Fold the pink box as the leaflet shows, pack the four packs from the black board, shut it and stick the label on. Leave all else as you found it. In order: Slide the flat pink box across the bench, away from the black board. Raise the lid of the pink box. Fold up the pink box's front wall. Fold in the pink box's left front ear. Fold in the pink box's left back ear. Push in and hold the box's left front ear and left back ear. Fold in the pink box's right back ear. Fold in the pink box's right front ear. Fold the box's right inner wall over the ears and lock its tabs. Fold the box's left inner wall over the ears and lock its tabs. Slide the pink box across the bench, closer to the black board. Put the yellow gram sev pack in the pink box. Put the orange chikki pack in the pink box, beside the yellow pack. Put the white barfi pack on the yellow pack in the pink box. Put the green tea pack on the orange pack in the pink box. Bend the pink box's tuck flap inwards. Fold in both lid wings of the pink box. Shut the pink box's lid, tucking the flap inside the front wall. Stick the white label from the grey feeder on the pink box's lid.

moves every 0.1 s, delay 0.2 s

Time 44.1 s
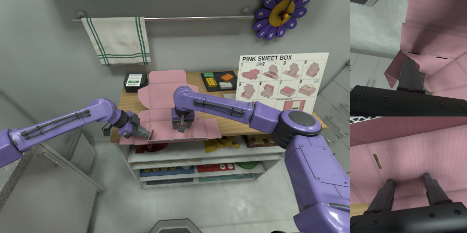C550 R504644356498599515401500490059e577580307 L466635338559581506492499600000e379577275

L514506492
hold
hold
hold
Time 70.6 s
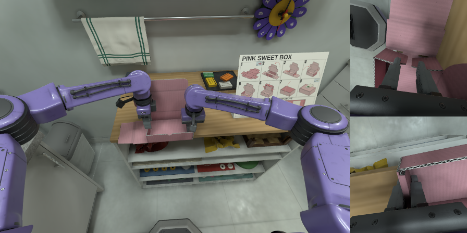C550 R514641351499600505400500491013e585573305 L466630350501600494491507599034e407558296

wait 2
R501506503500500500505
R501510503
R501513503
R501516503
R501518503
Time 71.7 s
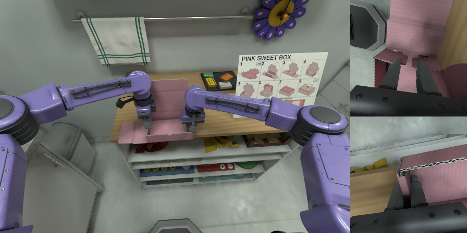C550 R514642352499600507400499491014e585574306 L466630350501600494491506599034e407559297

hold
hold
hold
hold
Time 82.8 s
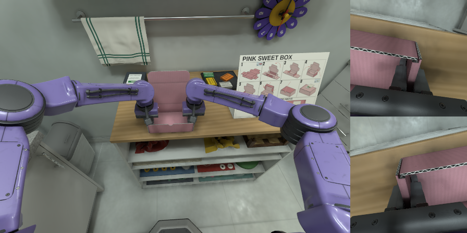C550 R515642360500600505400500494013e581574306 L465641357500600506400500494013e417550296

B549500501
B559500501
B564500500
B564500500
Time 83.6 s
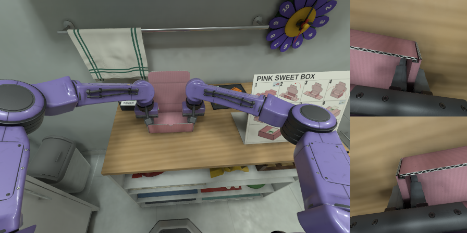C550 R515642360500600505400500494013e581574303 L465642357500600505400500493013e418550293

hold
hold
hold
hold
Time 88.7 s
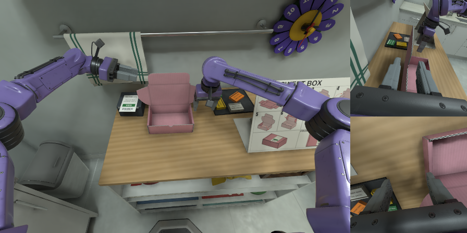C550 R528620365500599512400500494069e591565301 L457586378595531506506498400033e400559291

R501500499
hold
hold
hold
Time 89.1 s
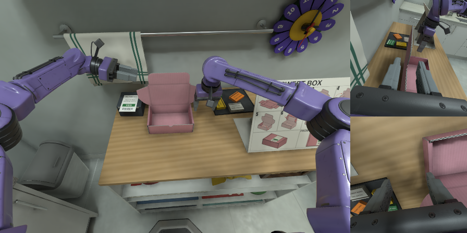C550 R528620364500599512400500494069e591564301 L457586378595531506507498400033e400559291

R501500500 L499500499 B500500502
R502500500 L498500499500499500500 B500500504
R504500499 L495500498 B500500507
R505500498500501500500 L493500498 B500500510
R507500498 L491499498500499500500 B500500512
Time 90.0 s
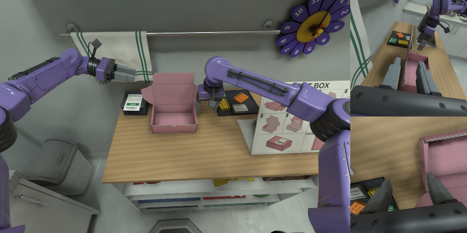C550 R531620364500599512400500495069e593564300 L454586377595531507508499400033e397559290

R521500494500504500500e515502491 L493499497500499500500 B500500521
R523499493500505500500e517502489 L494500498 B500500522
R525499492500505500500e519503487 L494500498500499500500 B500500524
R527500491500505500500 L494500498 B500500525
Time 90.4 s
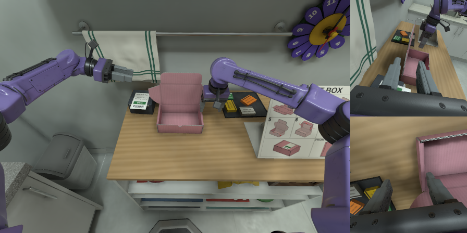C550 R536620362500599512400500498069e597564298 L452586376595531509509498400033e395558288

R529500491500506500500 L495500498500499500500 B500500525
R531500490500506500500 B500500525
R532500489500506500500 L498500499 B500500526
R532500488500506500500 B500500526
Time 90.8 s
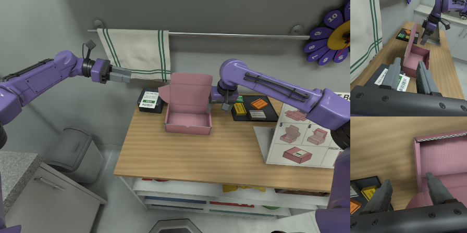C550 R544620360501599512400500504069e603565294 L450586376595531509510498401033e394558287

R532500487499506500500 L498499500 B500500526
R532500486499507500500e520503479 B500500525
R532500485499507500500e519505479 L500500500 B500500525
R531500485500507500500 L501500500 B500500524
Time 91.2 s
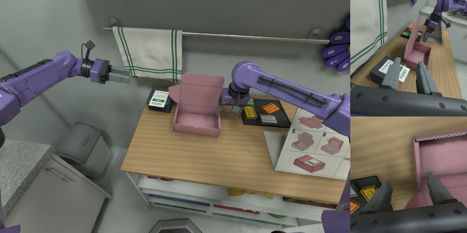C550 R554620357501599512401500511069e610564288 L450586376595531510511498401033e393558287

R531500485500507500500 L502500500 B500500523
R530500485500506500500 L503500500 B500500522
R529500485500506500500 L504500501 B500500520
R527500485500506500500 L505500501500501500500 B500500519
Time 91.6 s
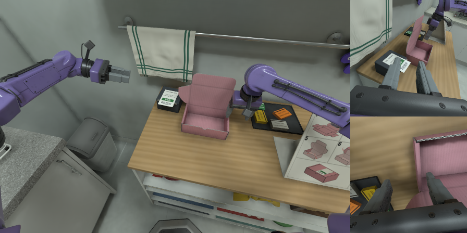C550 R564620352502599512402500518069e616566281 L450586376595531510511498401033e394558287

R525500485500506500500 L506500502 B500500517
R523500486500505500500 L506500502 B500500515
R521500487499504500500 L507500502500501500500 B500500512
R519500488499504500500 L507499501 B500500510
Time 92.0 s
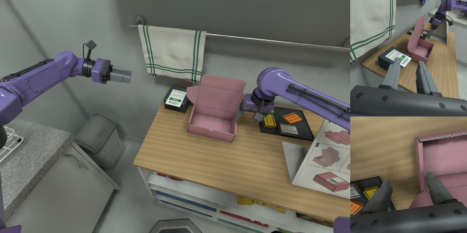C550 R573620348503599512403500525069e621566273 L451586376595531509510498401033e395558288

R516500489 L508499501500502500500 B500500508
R514500491500503500500 L508500502 B500500506
R511500493500503499500 L508500502
R509500494 L508500502500501500500
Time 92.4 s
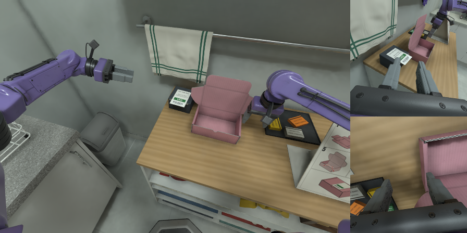C550 R579620344503599511404500529069e624567268 L453586376595531508509498400033e396558289

R507500495500502500500 L508500502
R505500496 L506500502500501500500
R504500497 L505500501
hold
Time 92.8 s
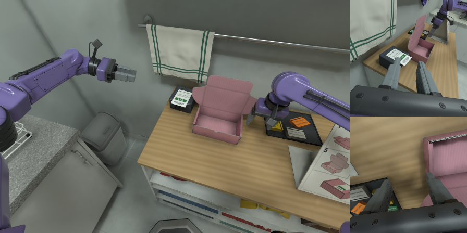C550 R582620342504599511405500531069e625567265 L455586377595531507508498400033e398559290

hold
R500499500
hold
hold
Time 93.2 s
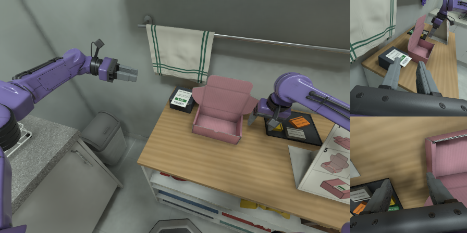C550 R583620341503599511405500532069e626568264 L457586377595531506507498400033e399559291

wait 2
Re499494500
Re499490500
Re499484499
Re498480499
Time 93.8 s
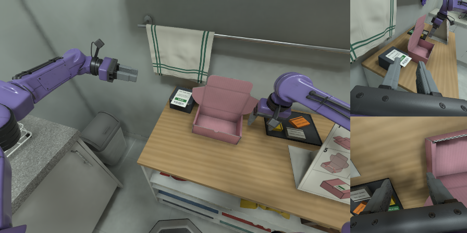C550 R583620341503599511405500532069e626567264 L457586377595531506507498400033e399559291

Re497476499
Re496476500
Re495472499
Re492468501
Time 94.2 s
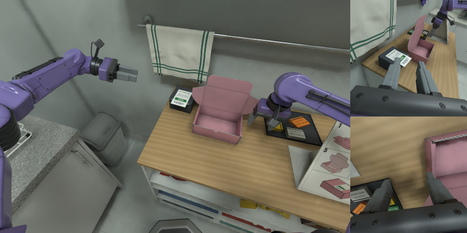C550 R583620341503599511405500532069e625562264 L457586377595531506507498400033e399559291

Re490463500
Re486458501
Re481453501
Re475449503
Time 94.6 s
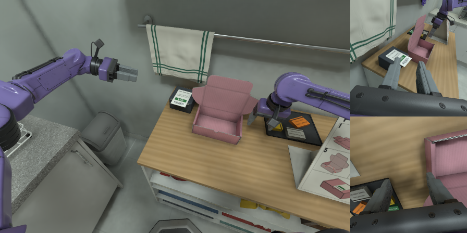C550 R583620341503599511405500532069e623553264 L457586377595531506507498400033e399559291

Re469447504
Re464447505
Re459449507
Re455453508
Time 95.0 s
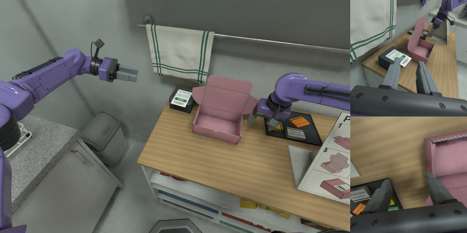C550 R583620341503599511405500532069e616538264 L457586377595531506507498400033e399559291

Re451458509
Re449463510
Re448468510
Re450474510
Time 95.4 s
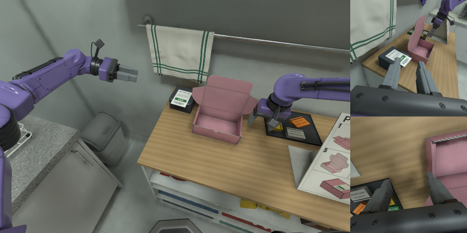C550 R583620341503599511405500532069e603522266 L457586377595531506507498400033e399559291

hold
Re478491505
hold
hold
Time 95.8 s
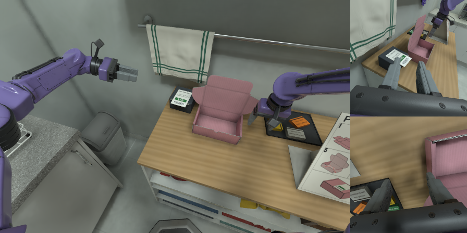C550 R583620341503599511405500532069e588513269 L457586377595531506507498400033e399559291

hold
hold
R526501508501496500500
R552502515502493499500
R573504520502492499500
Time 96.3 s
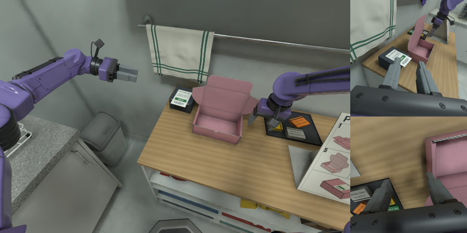C550 R583620341503599511405500532069e586513270 L457586377595531506507498400033e399559291

R578507521500493500500e542531504
R570509524499497500500e535534511
R558512529498499500500
R542515537
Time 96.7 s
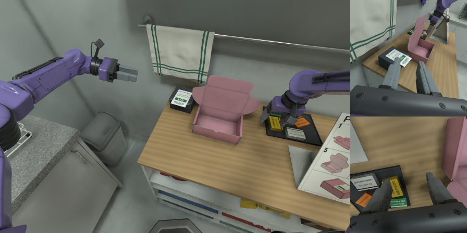C550 R600621346503599513403499525069e595519270 L457586377595531506507498400033e399559291

R530518542500501499500
R518515534
R509509521
hold
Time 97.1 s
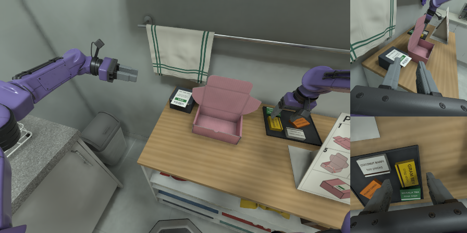C550 R616625357502599511403500524069e602530278 L457586378595531506507498400033e399559291

hold
hold
hold
R500501501
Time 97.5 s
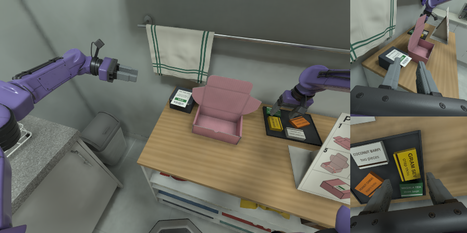C550 R618628362503599512403500525069e601535282 L457586377595531506507498400033e399559291

R500502500500500500497
R499511499500498500496
R498521497500497500497
R498529497500496500497
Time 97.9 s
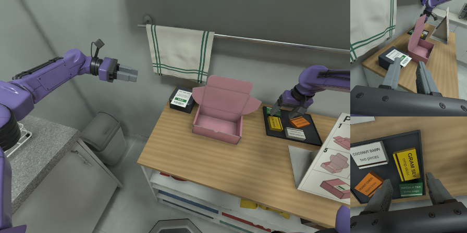C550 R618628362503599512403500525066e601535282 L457586377595531506507498400033e399559291

R499530498500497500497
R500527499
R500523499500499500497
R499516499
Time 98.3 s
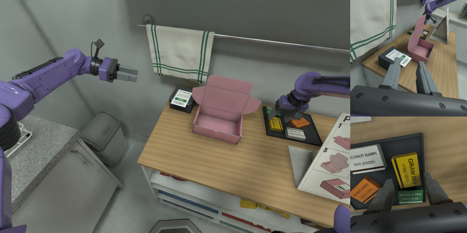C550 R618634361503599512402500522060e602538284 L457586377595531506507498400033e399559291

R499510499500500500497
R500504500
R500501500500500500497
R500500500
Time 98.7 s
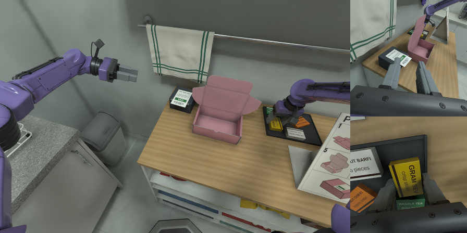C550 R618641361503599512402500521054e602540286 L457586377595531506507498400033e399559291

R500500500500500500497
hold
R500500500500500500497
hold
